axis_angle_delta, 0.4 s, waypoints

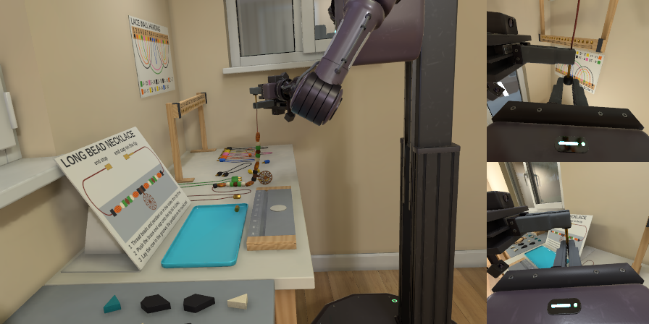R 388 -175 285, 71 70 0, 70 -71 -1, 4. L 390 -169 337, 71 -70 0, 70 71 0, 17. Base. Camera 305 1141 417, 11 -96 -24, -99 -9 -8

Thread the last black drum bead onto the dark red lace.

right position: 0.0 0.0 0.0; rotation: -0.70 0.72 -0.05 0.7; gripper: 0.0
left position: 0.0 0.0 -0.8; rotation: 0.19 0.80 0.57 0.6; gripper: 3.2
base: 0.1 0.0 0.0
